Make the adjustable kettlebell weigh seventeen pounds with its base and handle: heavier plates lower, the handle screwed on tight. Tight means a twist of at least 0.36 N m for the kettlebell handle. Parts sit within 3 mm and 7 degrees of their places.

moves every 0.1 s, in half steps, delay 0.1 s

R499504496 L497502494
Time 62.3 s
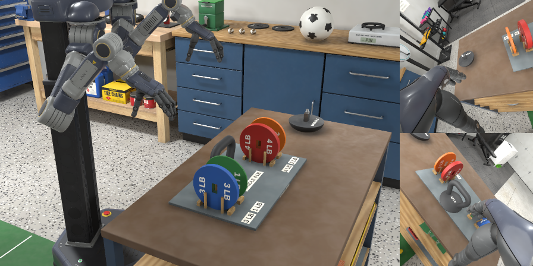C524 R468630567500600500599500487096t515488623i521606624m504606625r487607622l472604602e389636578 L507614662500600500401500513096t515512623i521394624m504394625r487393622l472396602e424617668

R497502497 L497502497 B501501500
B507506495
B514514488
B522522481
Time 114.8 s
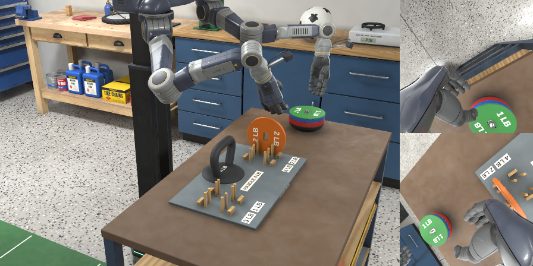C524 R572636620541547578519579442054t515512624i521581625m504582625r487582621l473584609e473619607 L625652690469562428476421443040t515480625i521425626m504426625r488425621l472424610e555600705

R460456461469478497500 L505486514
R461466460469478497500 L500496503
R461476463469478497500
R462484464469480497500
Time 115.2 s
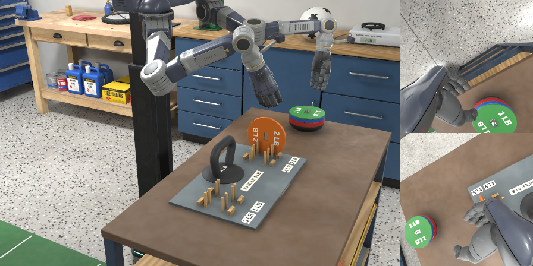C524 R564629612531562572530565431054t515512624i521581625m504582625r487582621l473584609e469613604 L625650692469562428475421444040t515480625i521425626m504426625r488425621l472424610e556600706

R462488464469480497500e470480493
R461490465470478495500
R461488465470480495500
R462490467469480497500
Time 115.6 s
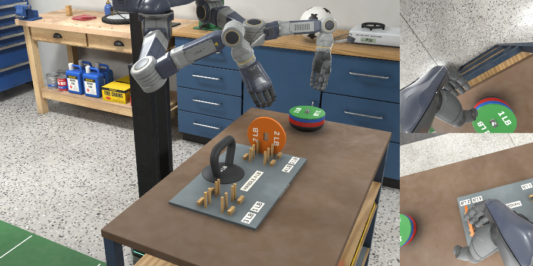C524 R554627601522578558546545423054t515512624i521581625m504582625r487582621l473584609e460610603 L625650692469562428475421444040t515480625i521425626m504426625r488425621l472424610e556600706

R461496465469480497500
R459504464469478497500
R458514463469478497500e456508509
R457522464469480497500e453510512
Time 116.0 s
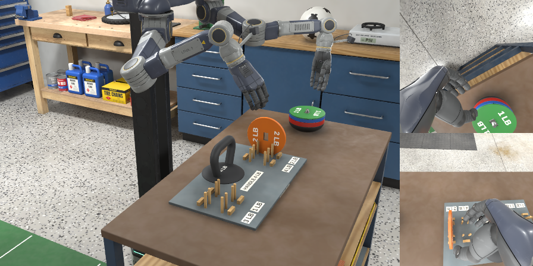C524 R545629592516590541559524423054t515512624i521581625m504582625r487582621l473584609e451610604 L625650692469562428475421444040t515480625i521425626m504426625r488425621l472424610e556600706

R455524463469480497500
R457524461469480497500
R458524463469478497500
R457524464469478497500
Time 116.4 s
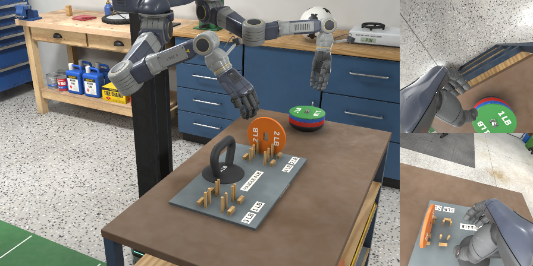C524 R536635582514597521572505430054t515512624i521581625m504582625r487582621l473584609e440616609 L625650691469562428475421444040t515480625i521425626m504426625r488425621l472424610e556600706

R455524463469480497500
R455526463469480497500e459526532
R455526463469478497500
R459522467472480497500
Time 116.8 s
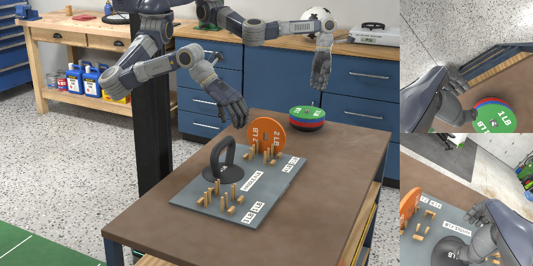C524 R526641572515599500582488444054t515512624i521581625m504582625r487582621l473584609e431622616 L625650691469562428475421444040t515480625i521425626m504426625r488425621l472424610e556600706

R469518474479486498500
R480510486487492498500
hold
R499498501497498500500
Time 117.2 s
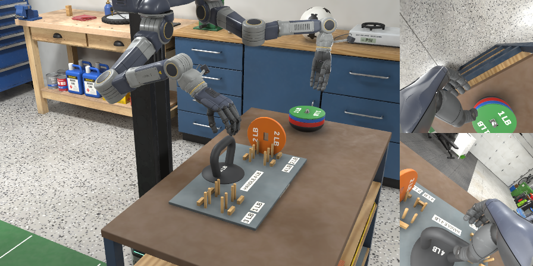C524 R522644567517598491585481451054t515512624i521581625m504582625r487582621l473584609e428625620 L625650691469562428475421444040t515480625i521425626m504426625r488425621l472424610e556600706

R500498503
R499498504500500500500
R499504504t500505500i500495500m500495500r500495500l500495500
R500516503
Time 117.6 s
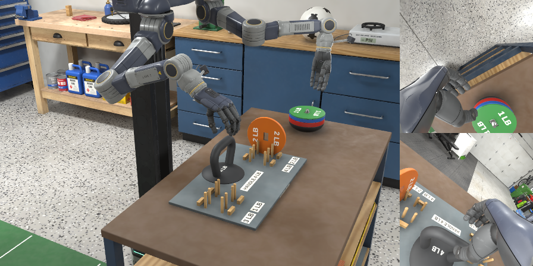C524 R522644567517598491586481452052t515513624i521580625m504580626r487580621l473582609e427626620 L625650692469562428475421444040t515480625i521425626m504426625r488425621l472424610e556600706

R500534503t500505500i500495500m500495500r500495500l500495500
R499550504t500504500i500495500m500495500r500495500l500495500e501522516
R499554504t500504500i500495500m500495500r500495500l500495500e501522516
R500546503t500504500i500495500m500495500r500495500l500495500e503520514
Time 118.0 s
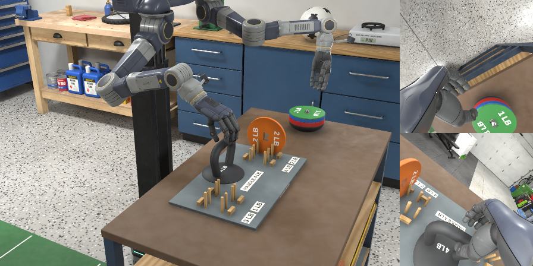C524 R522654568517598491586481452039t515519624i521573625m504573625r487573621l473575609e427631624 L625650691469562428476421444040t515480625i521425626m504426625r488425621l472424610e556600706

R500532503t500504500i500495500m500495500r500495500l500495500
R499516504t500504500i501495500m500495500r500495500l500495500
Rt500504500i501495500m500495500r500495500l500495500
R499500501t500504500i500495500m500495500r500495500l500495500
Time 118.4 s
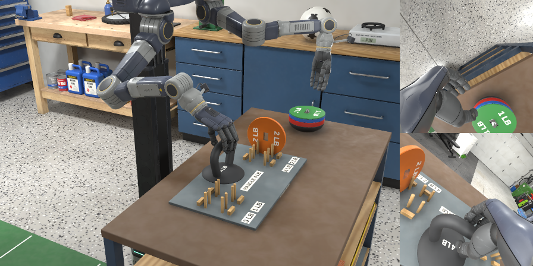C524 R522659568517598491585481452030t515523624i521567625m504568626r487568621l473570609e428633625 L625650691469562428475421444040t515480625i521425626m504426625r488425621l472424610e556600706

Rt500504500i500495500m500495500r500495500l500495500
R500500503t500504500i500495500m500495500r500495500l500495500
Rt500504500i500495500m500494500r500495500l500495500
R500500503t499505500i500495500m500494500r500495500l500501500
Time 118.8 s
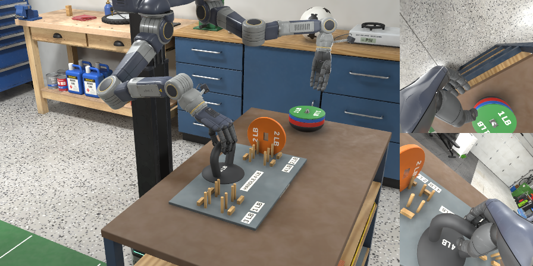C524 R522659567517598491586481452017t516528624i521560625m504561626r487561622l472564609e428633626 L625650691469562428476421444040t515480625i521425626m504426625r488425621l472424610e556600706

Rt499505500i500495500m500494500r500495500
R497500503t500505500i500495500m500494500r500495500l501501500
Rt500505500i500495500m500494500r500495500
Rt500505500i500499500r500495500
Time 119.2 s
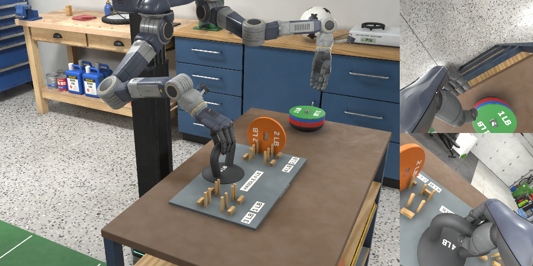C524 R522660567517598491586481452007t515533625i521557626m504553626r487555622l473565609e428633626 L625650692469562428476421444040t515480625i521425626m504426625r488425621l472424610e556600706

Rt501506498i499494498m500499499r500494500l500499500
Rt502519493i499487495m500497497r501497499
Rt504530486i498481491m500494495r501494497l500498499
R499494504t504530485i498481491m500494496r501493497l500497499
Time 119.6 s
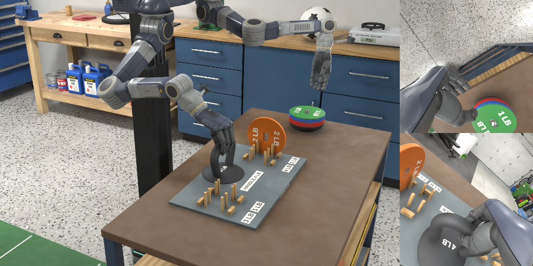C524 R522660567517598491586481452000t515538623i520554625m504549623r487552622l472565609e428633626 L625650691469562428476421444040t515480625i521425626m504426625r488425621l472424610e556600706

R500488503t504528487r501495498
R500474503m500497499r501495498l501498500
R503454509t502527487i496485493
R510428516t502529486
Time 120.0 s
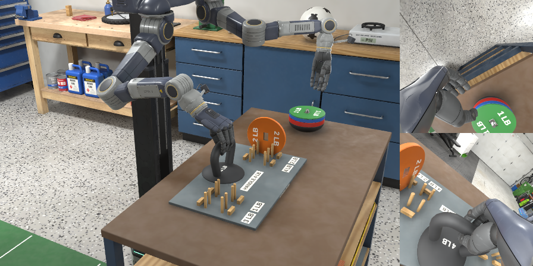C524 R522658567516598492586482452000t517537623i522553624m504548623r487551622l473564609e428632625 L625650691469562428476421443040t515480625i521425626m504426625r488425621l472424610e556600706

R517406526499498499500
R525384537499496499500e508448456
R532380541499496499500e516440451
R536388543499496501500e522440451
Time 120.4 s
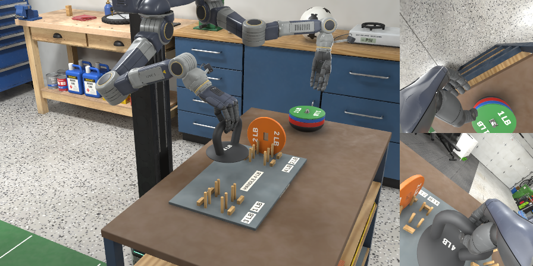C524 R528638574517598491586480454000t516539622i516555624m504547623r488549621l472562609e430623617 L625650691469562428475421444040t515480625i521425626m504426625r488425621l472424610e556600706

R536396546499496501500e528440454
R542408552500496500500e532446458
R550426560500494500500e543454461
R560448570500492500500e547462465
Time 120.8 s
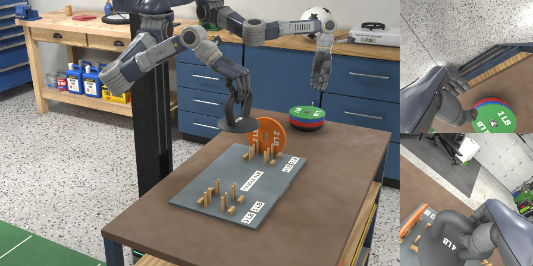C524 R538621585517598492588481457000t516539622i516555624m504547623r488549621l472562609e437612609 L625650691469562428476421443040t515480625i521425626m504426625r488425621l472424610e556600706

R567464577499492499500e557468470
R571472582499492499500e565474473
R571476582500492500500e574474476
R570474583499492501500e578470477
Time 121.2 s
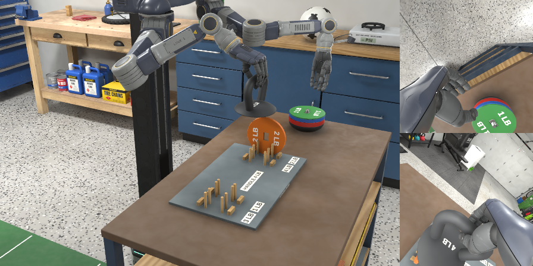C524 R552617599518598493590481462000t516539622i516555624m504547623r488549621l472562609e447608604 L626650691469562428476421443040t515480625i521425626m504426625r488425621l472424610e556600706

R570474583499492501500e582468481
R570476583500492500500e584472488
R570480580500494500500e588472496
R568492579499494499500e586478503
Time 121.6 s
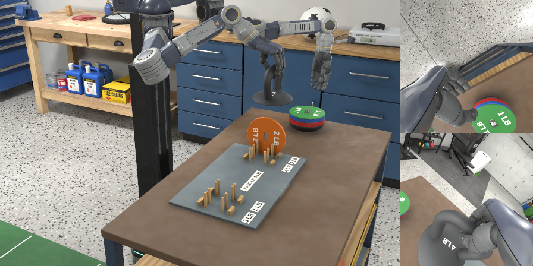C524 R567615617518598494593481468000t516539622i516555624m504547623r487549621l472562609e464602601 L626650691469562428476421443040t515480625i521425626m504426625r488425621l472424610e556600706

R565508579499492499500e582490510
R563522576500492500500e576504515
R561530574500492500500e577508522
R561534574499492499500e572510525
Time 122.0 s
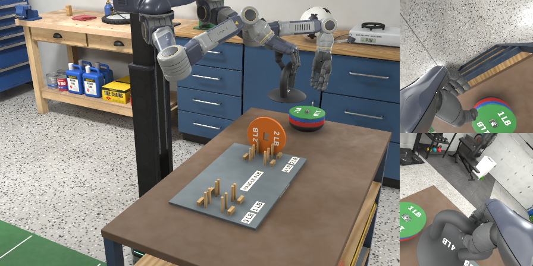C524 R584622635518598496595481474000t516539622i516555624m504547623r487549621l472562609e486602605 L626650691469562428476421443040t515480625i521425626m504426625r488425621l472424610e556600705

R563534576499492499500e575508531
R564532574499494501500e577508536
R564532574499494499500e573510541
R556532569499494499500e562510540
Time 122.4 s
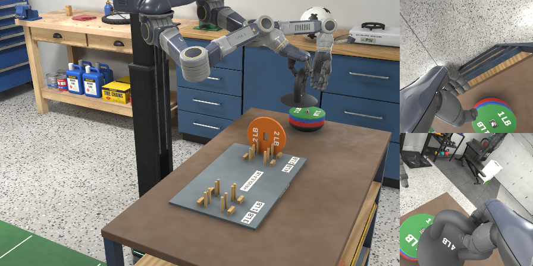C524 R599632652519598496596481479000t516539622i516555624m504547623r487549621l472562609e502605613 L626651691469562428476421444040t515480625i521425626m504426625r488425621l472424610e556600705

R544532557499494499500e550510537
R529524539499496499500e532510527
R512514519e514510514
R500500506e506502506
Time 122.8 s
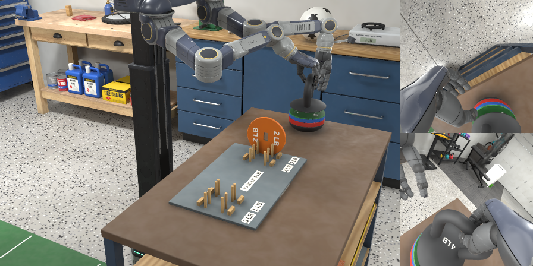C524 R607640661519598496597481482000t516539622i516555624m504547623r487549621l472562609e509607619 L626650692469561428476421444040t515480625i521425626m504426625r488425621l472424610e556600705

Re501500501
R494486500500498500500e501494499
Re501494499
hold
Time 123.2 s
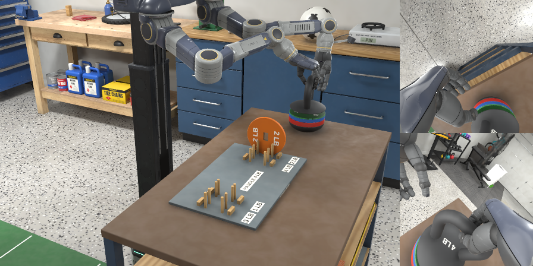C524 R607641661519598497597481483000t516539622i516555624m504547623r487549621l472562609e509608619 L626651692469561428476421444040t515480625i521425626m504426625r488425621l472424610e556600705

hold
hold
hold
R493486501
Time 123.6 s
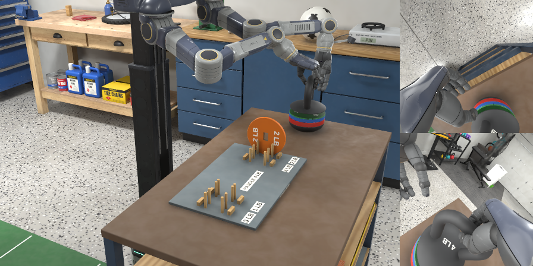C524 R607641661519598497597481483000t516539622i516555624m504547623r487549621l472562609e509608619 L626651692469561428476421444040t515480625i521425626m504426625r488425621l472424610e556600705

hold
R493486501
hold
hold
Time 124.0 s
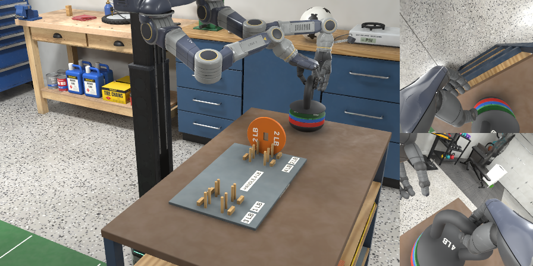C524 R607641660519598497597481483000t516539622i516555624m504547623r487549621l472562609e509608619 L626650692469561428476421444040t515480625i521425626m504426625r488425621l472424610e556600705

hold
R497490503
R497494503
R496498501e501500501
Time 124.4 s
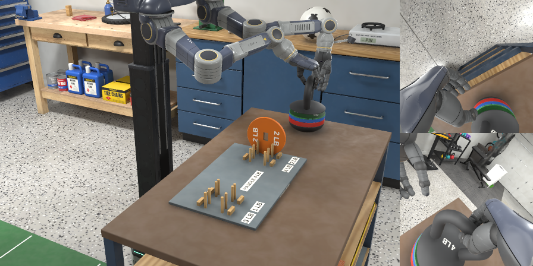C524 R607642660519598497597481483000t516539622i516555624m504547623r487549621l472562609e509609619 L626650692469561428476421444040t515480625i521425626m504426625r488425621l472424610e556600705

R494498503e501500501
R496500501e501500501
R494498503e501502501
R494494503e503496500
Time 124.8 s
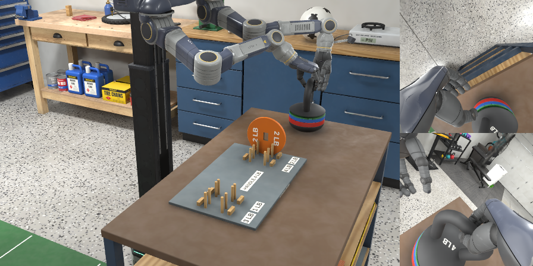C524 R607644661519598497597481483000t517539622i517555624m504547622r488549621l472562609e508610619 L626650692469561428476421444040t515480625i521425626m504426625r488425621l472424610e556600705

Re503496500
hold
hold
R497502500t502521491i503485495r500498499l500499500
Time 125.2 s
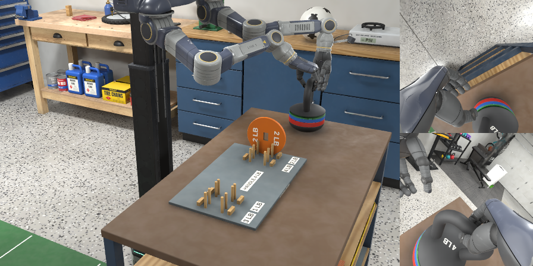C524 R607644661519598497597481483000t517539622i517555624m504547622r488549621l472562609e509610619 L626650692469561428476421444040t515480625i521425626m504426625r488425621l472424610e556600706

Rt500507498i501495499m500499500r500499500
R496498499t500499500i499501500m500501500r500501500l500501500
R497498500t499498500i499501499m500503500r500503500l500503500
R497496500500502500500t500498500i499502499m500504500r500504500l500504500
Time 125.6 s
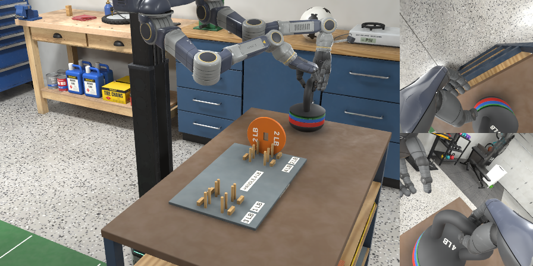C524 R607644661519598497597481483002t517536623i517557625m504548623r487550621l472563609e509610619 L626650692469561428476421444040t515480625i521425626m504426625r488425621l472424610e556600706

R497494503t500497499i499503499m500505500r500504500l500505500
R503488509497502494500t499487501i500512501m499515502r500519501l500511500
R508480514497502489500t498475501i500519501m499529503r500522501l500516500e507494504
R511474517497502486500t498465499i502520501m499532501r500526501l500519500e508494506
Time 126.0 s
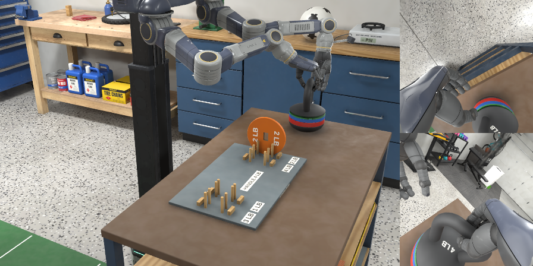C524 R608642662524597495595476481030t516522624i516570625m503565625r487567622l472575609e509609620 L625650692469562428475421444040t515480625i521425626m504426625r488425621l472424610e556600706

R512474519496504484500t499471500i504527500m501526501r500526500l500520497e510498507
R512474519496504482500t500477499i504527500m501523501r500525501l501519494
R511474517496504482500m501520500r500523499
R508478514496504487500m501514499
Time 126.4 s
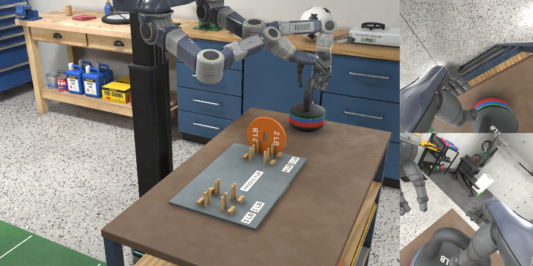C524 R612636665536593492591463480096t515489623i520602625m503600626r487600623l472600604e511610621 L626650692469561428476421444040t515480625i521425626m504426625r488425621l472424610e556600706

R505484511497502491500i501504499r500507499l500503499
hold
Rl500502499
R499498501l500502499
hold
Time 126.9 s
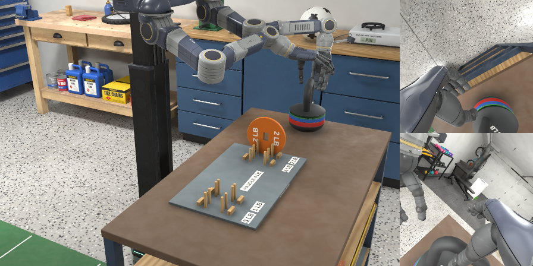C524 R613634667540591491589459479096t515488623i521606624m504606625r487607622l472604603e512610622 L626650692469561428476421444040t515480625i521425626m504426625r488425621l472424610e556600706

R501498501
R520498503
R542498503
R562500484e528486523
R569498453e518482513
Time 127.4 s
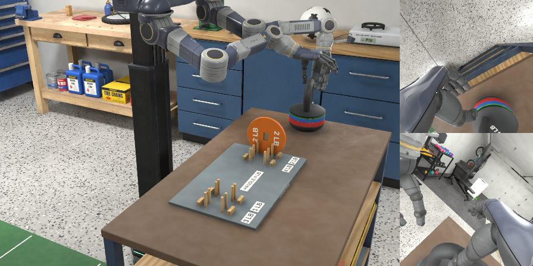C524 R619634667539592491589460479096t514482621i521606624m504606625r487607622l472604602e517608626 L625650692469562428475421444040t515480625i521425626m504426625r488425621l472424610e556600706

R539500417t499509503e490490487
R494500397t496510503e460498458
R439500417t494507502
R402500462t491503501
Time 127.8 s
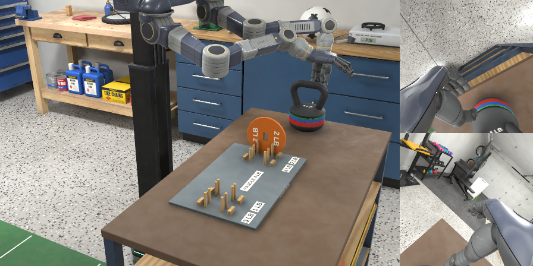C524 R625634651539592490589460479096t520490624i521606624m504606625r487607622l472605602e510607619 L626651692469561428476421444040t515480625i521425626m504426625r488425621l472424610e556600706

R405498528t493500500e454520472
R437498578t498498499e497514503
R499502596t502497499e545504535
R554504590t505495499e574492556
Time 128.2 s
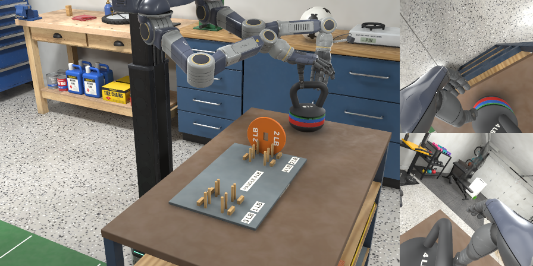C524 R608634657540591490589459479096t509492624i521606624m504606625r487607622l472605602e507611618 L625650691469562428475421444040t515480625i521425626m504426625r488425621l472424610e556600705

R587502544t509497500e571482556
R596502490t510502501e549480542
R562498434t506504502e511484506
R511498405e474498473
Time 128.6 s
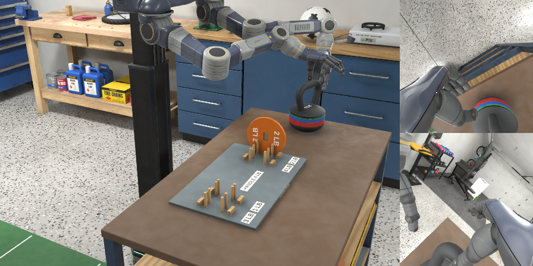C524 R626634662539592490589460480096t517486622i521606624m504606625r487607622l472605602e517607626 L626650692469561428476421444040t515480625i521425626m504426625r488425621l472424610e556600706

R452496416t499501500e443512450
R412498449t492501500e426520444
R402498506e441522462
R420500561t490492497e477520491
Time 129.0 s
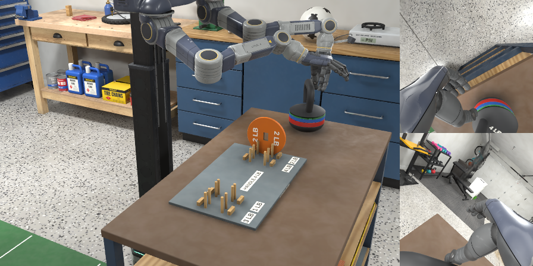C524 R616634648540591490589459478096t518492624i521606624m504606625r487607622l472605602e504610616 L626651692469561428476421444040t515480625i521425626m504426625r488425621l472424610e556600706

R476500593t496496499e529508524
R531502595t500499500e567492549
R576502558
R596500510t507503502
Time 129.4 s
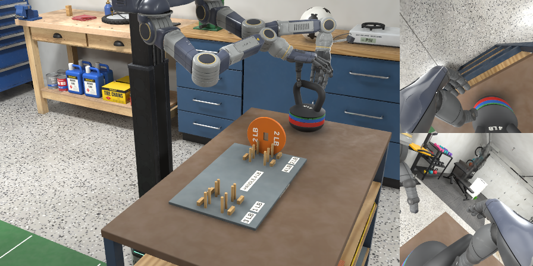C524 R614634665539591490589459479096t508483621i521606624m504606625r487607622l472605602e514610624 L625650692469562428475421444040t515480625i521425626m504426625r488425621l472424610e556600706

R576500452t507508503
R534500411t505510504e487492484
R472500408t502506502e451502453
R423498432t499504501e426516441
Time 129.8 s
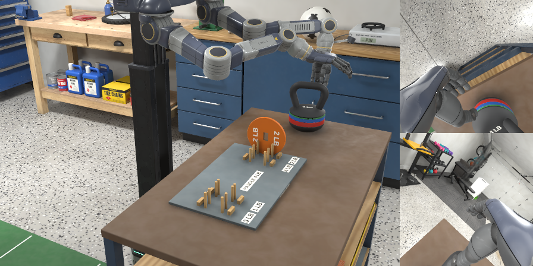C524 R627635653539592490589460479096t519489624i521606624m504606625r487607622l472605602e513608622 L626651692469561428476421444040t515480625i521425626m504426625r488425621l472424610e556600706

R403498489t496500500e434520455
R409500544t494495498e461522480
R456500587t496492498e511516514
R511500601t498493498e556502543
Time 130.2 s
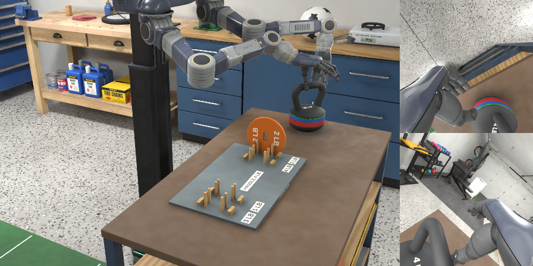C524 R609635653540591491589459479096t515493624i521606624m504606625r487607622l472605602e505613617 L625650691469562428475421444040t515480625i521425626m504426625r488425621l472424610e556600705

R564500574t500496499e574486556
R593500530e569476553
R584500469t505503501e535482527
R552500422t504506502e503488497
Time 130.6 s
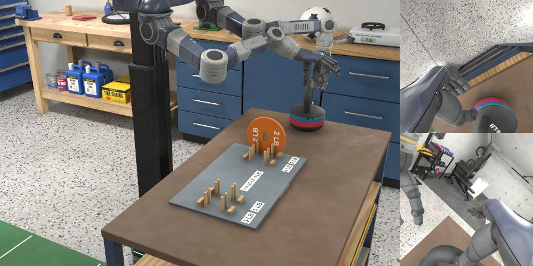C524 R621635666539592490589460479096t512482621i521606624m504606625r487607622l472605602e516610626 L625650692469561428475421444040t515480625i521425626m504426625r488425621l472424610e556600706

R494498405t502505502e464498463
R439498417t499504501e434512444
R406498466t495502500e427522448
R399500520t493498499e445526470
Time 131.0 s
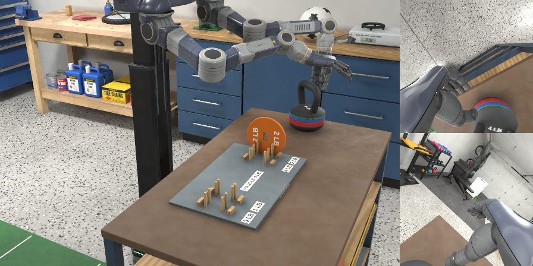C524 R620635648540591490589459479096t520493624i521606624m504606625r487607622l472605602e506610617 L626650692469561428476421444040t515480625i521425626m504426625r488425621l472424610e556600706

R437500573t495494498e491522503
R486500600t498495498e539508532
R527502588t500497499e560496545
R550502560t504498500e557488545
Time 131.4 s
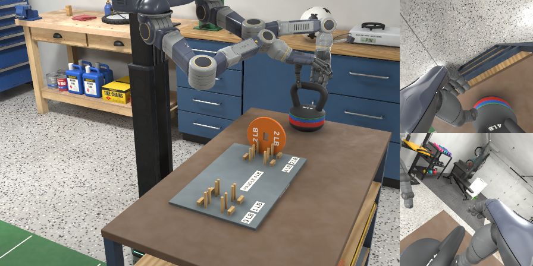C524 R609635660540591491589459479096t511489623i521606624m504606625r487607622l472605602e507613619 L625650691469562428475421444040t515480625i521425626m504426625r488425621l472424610e556600706

R550500532t505500501
R541498513
R530496499
R524496493t501505502
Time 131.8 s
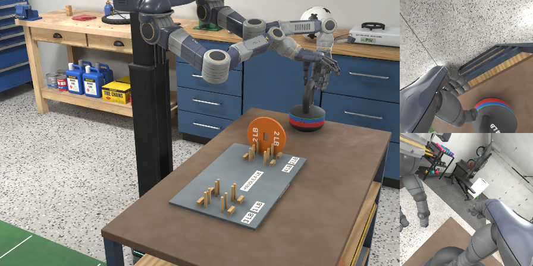C524 R620636669539592490589460479096t514481620i521606624m504606625r487607622l472605602e517611628 L626650692469561428476421444040t515480625i521425626m504426625r488425621l472424610e556600706

R517498495t502510504
Rt501515506
Rt502519507
Rt502521508
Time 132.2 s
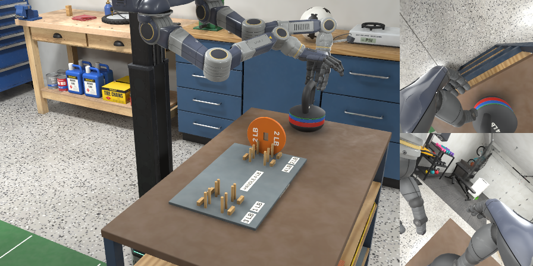C524 R622636668539592491589460479096t514475618i521606624m504606625r487607622l472605602e518610629 L625650692469562428475421444040t515480625i521425626m504426625r488425621l472424610e556600706

R503498497t502524508
Rt502525508
Rt502526508
Rt502527508
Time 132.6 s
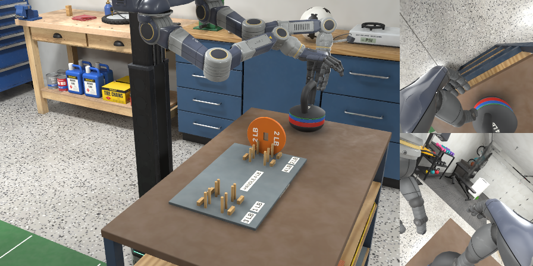C524 R622636668538592491589460479096t515479620i521606624m504606625r487607622l472605602e518610629 L625650692469562428475421444040t515480625i521425626m504426625r488425621l472424610e556600706

Rt502527507
Rt502527507
R503498497t502527507
R500496497t502527506 L501496504
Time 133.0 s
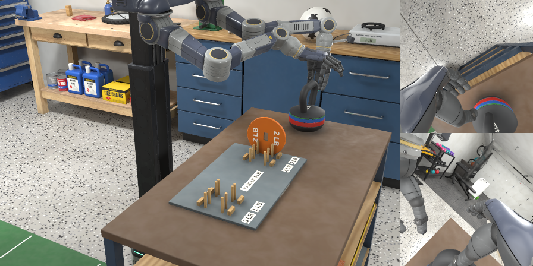C524 R622636668538592491590461479096t515484622i521606624m504606625r487607622l472605602e518610629 L625650692469562428475421444040t515480625i521425626m504426625r488425621l472424610e556600706

R494494500t502527506 L504492507
R486488503 L507488513
R480474503 L507484516
R483458500t498514502e497480489 L505482517
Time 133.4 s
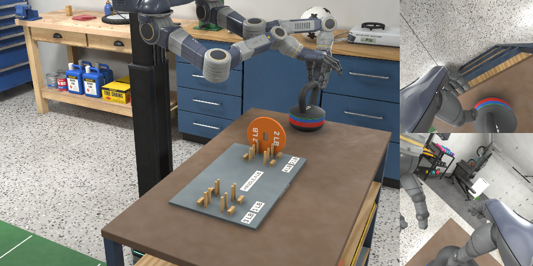C524 R620634669539592491589460479091t519500626i521606624m504606625r487607622l472605602e517610627 L627648693469561428476421444040t515480625i521425626m504426625r488425621l472424610e558598707

R479444495t497504500e497472486 L505482517
R466434494t498484497e492470480 L505480517
R451436489t499479496e482474473 L505480517
R438442485t499482496e472482468 L504480516
